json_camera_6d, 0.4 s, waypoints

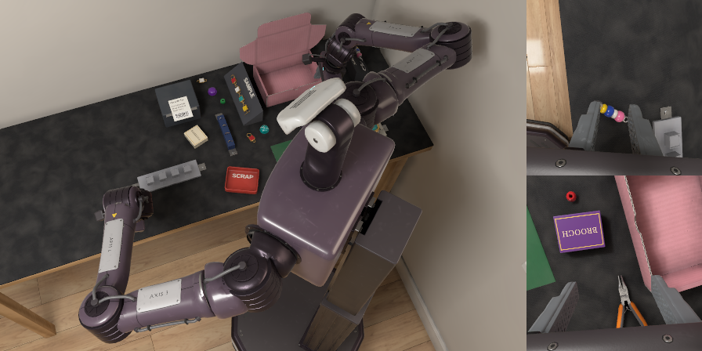R 181 -280 1721, -20 39 90, -14 -92 37, 78. L -381 116 1530, -35 21 91, -16 -97 16, 30. Base. Camera 1521, 2 -45 -90
{"right": {"position": [0.181, -0.280, 1.721], "rotation": [-0.969, 0.048, -0.241, -0.137, -0.920, 0.367], "gripper": 0.078}, "left": {"position": [-0.381, 0.116, 1.530], "rotation": [-0.923, 0.091, -0.375, -0.161, -0.974, 0.160], "gripper": 0.030}, "base": [0.000, 0.000, 0.000]}

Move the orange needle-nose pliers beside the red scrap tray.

{"right": {"position": [0.289, -0.298, 1.781], "rotation": [-0.963, 0.221, -0.154, -0.266, -0.868, 0.419], "gripper": 0.078}, "left": {"position": [-0.388, 0.127, 1.503], "rotation": [-0.863, -0.322, -0.390, 0.266, -0.945, 0.192], "gripper": 0.030}, "base": [0.000, 0.000, 0.000]}
